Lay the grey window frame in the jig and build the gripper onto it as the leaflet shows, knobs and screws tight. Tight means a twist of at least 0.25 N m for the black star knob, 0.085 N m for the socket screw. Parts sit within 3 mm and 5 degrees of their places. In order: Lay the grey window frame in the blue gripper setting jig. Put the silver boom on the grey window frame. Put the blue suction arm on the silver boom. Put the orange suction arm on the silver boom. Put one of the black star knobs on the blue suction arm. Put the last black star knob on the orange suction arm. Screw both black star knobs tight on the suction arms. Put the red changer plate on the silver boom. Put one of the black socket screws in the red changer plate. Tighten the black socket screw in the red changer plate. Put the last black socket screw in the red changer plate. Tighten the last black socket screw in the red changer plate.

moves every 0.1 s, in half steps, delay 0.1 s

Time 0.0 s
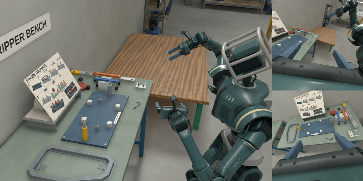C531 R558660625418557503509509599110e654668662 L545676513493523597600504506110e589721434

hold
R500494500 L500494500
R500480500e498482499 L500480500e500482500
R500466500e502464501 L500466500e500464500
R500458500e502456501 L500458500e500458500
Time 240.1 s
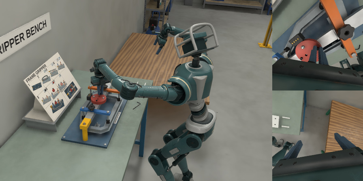C531 R552707767468591525488470595110e640682759 L452730618500600500598500520008e497687560

L499500502501608498500
L499500502501606498500
L499500502501608498500e499498502
L499500502501608498500
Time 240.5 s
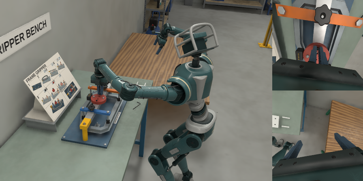C531 R552707767468591525488470595110e640682759 L452730618501600500582499442008e497688561

L499500502501608498500
L499500502501608498500
L499500502501608498500
L499500502500608500500
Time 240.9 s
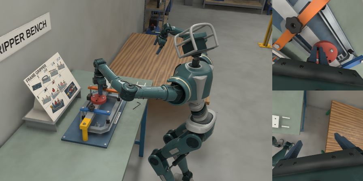C531 R552707767468591525488470595110e640682759 L451730618501600500513500401008e496689561

L499500502500608500500e500498500
L499500502501608498500
L499500502501600498500
L499500502500564500500
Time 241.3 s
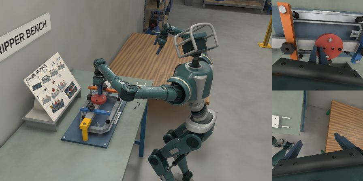C531 R552707767468591525488470595110e640682759 L451730618501600500446500416008e496689561

L499500502500522500500
hold
hold
L500500500500498500514
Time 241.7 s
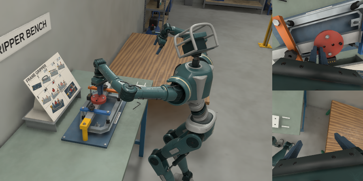C531 R552707767468591525488470595110e640682759 L451730618501600500438500421008e496690561

L500500500500498500508
hold
L500500500500500500500
hold
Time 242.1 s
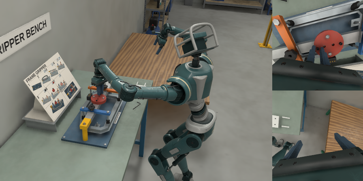C531 R552707767468591525488470595110e640682759 L451730618501600500438500421016e496690561

hold
L500500500500476500500
L500500500499432502500
L500500500499402502500
L502500501500392500500e502492499
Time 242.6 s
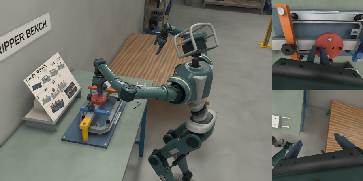C531 R552707767468591525488470595110e640682759 L451730618500600500478500402016e496690561

L500500500502392501500
L500500500501392502500
L500500500499392502500
L500500500499392502500
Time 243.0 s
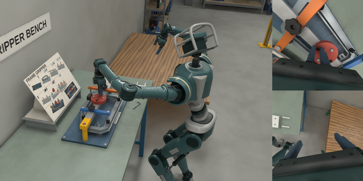C531 R552707767468591525488470595110e640682759 L452730618500600500565500424016e497689561

L500500500499392502500e502492501
L500500500500392500500
L500498500502392501500
L500500500501392502500
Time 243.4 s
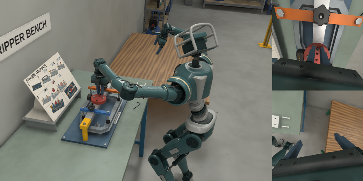C531 R552707767468591525488470595110e640682759 L452730618501600500599499486016e497688561

L500500500499394502500
L500500500499392502500e502490501
L500500500500392500500
L500500500500394500500
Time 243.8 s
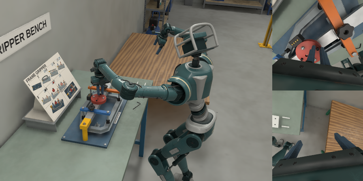C531 R552707767468591525488470595110e640682759 L452730618501600500571499570016e497687561

L500502500499392502500
L500500500499392502500
L500500500499392502500e502492501
L500500500499392502500
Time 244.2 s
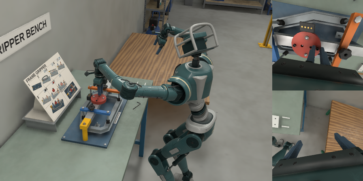C531 R552707767468591525488470595110e640682759 L452731618501600500497500600016e497686561

L500498500501392502500
L501500498501392502500
L501500498500392500500e502492501
L500500500500392500500
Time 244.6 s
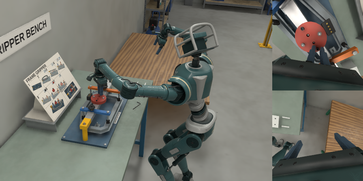C531 R552707767468591525488470595110e640682759 L452731618501600500432500573016e498685560

L499500502499392502500
L500500500499392502500
L500500500499392502500
L500500500502392501500e502492501
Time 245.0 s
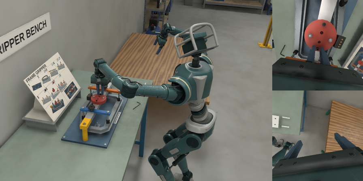C531 R552707767468591525488470595110e640682759 L452730618500600500400500499016e498684561

L500500500502418501500
L500500500500460500500
L500500500
hold
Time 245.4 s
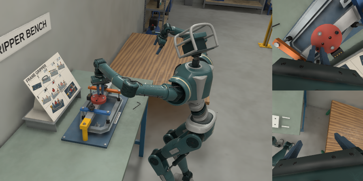C531 R552707767468591525488470595110e640682759 L451730618501600500407501462016e498683561

L500500500500500500484
hold
hold
hold
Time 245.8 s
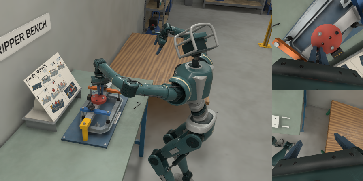C531 R552707767468591525488470595110e640682759 L452730618501600500407501462009e498683561

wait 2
L500500500500546500500
L500500500500592500500
L500500500501606498500
L500500500501608498500e500500500
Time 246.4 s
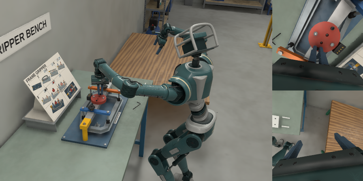C531 R552707767468591525488470595110e640682759 L452730618501600500401500516009e498684561

L500500500500608500500
L498500499498608499500
L498500499499608498500
L498500499501608498500
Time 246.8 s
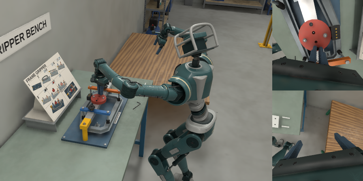C531 R552707767468591525488470595110e640682759 L452730618501600500445501583009e497685561

L498500499500608500500
L498500499500606500500e500500500
L498500501500608500500
L498500501500608500500
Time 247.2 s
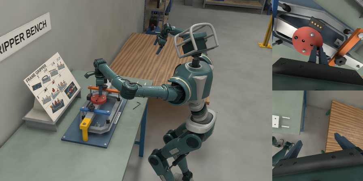C531 R552707767468591525488470595110e640682759 L452730618501600500513500599009e497686561

L498500501501608498500
L498500501501608498500
L499500502501608498500e500500500
L499500502502608499500
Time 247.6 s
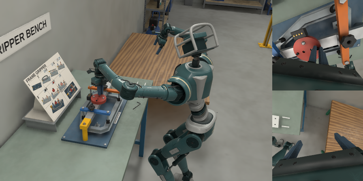C531 R552707767468591525488470595110e640682759 L452731618501600499587500549009e497687561

L499500502502608499500
L499500502501608498500
L499500502501608498500
L499500502501608498500e499498502
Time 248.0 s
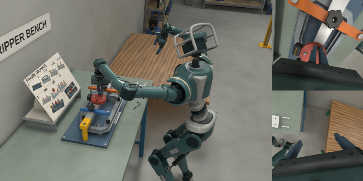C531 R552707767468591525488470595110e640682759 L452731618501600500598499479009e497688561

L499500502501608498500
L499500502501608498500
L499500502501608498500
L499500502500608500500
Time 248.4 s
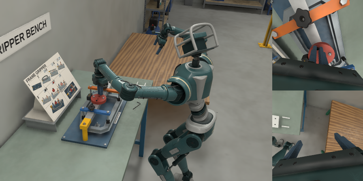C531 R552707767468591525488470595110e640682759 L451731618501600500552500414009e497689561

L499500502500608500500
L501500502501608498500e500500500
L501500502501608498500
L501500502501600498500
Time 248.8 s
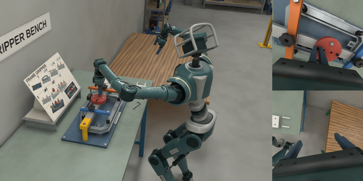C531 R552707767468591525488470595110e640682759 L451731618500600500472500404009e496689561

L500500500500564500500
hold
hold
hold
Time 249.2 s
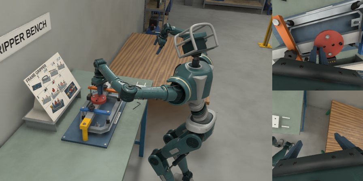C531 R552707767468591525488470595110e640682759 L451731618500600500438500421009e496690561

L499500502500500500514
L500500500500500500507
hold
hold
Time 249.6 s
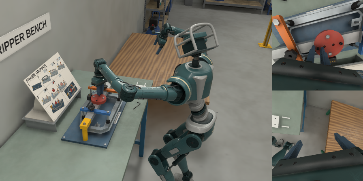C531 R552707767468591525488470595110e640682759 L451731618500600500438500421016e496690561

L500500500500476500500
L500500500500432500500
L500500500500402500500e502490501
L500500500500394500500
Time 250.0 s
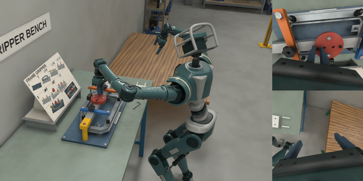C531 R552707767468591525488470595110e640682759 L451731618501600500478500402016e496689561

L500500500499392502500
L500502500499392502500
L500500500499392502500
L500500500499392502500
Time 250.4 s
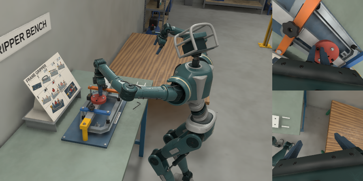C531 R552707767468591525488470595110e640682759 L451731618500600500547500412016e497689561

L500500500501392502500e502492499
L500500500502394501500
L500498500502392501500
L500500500499392502500
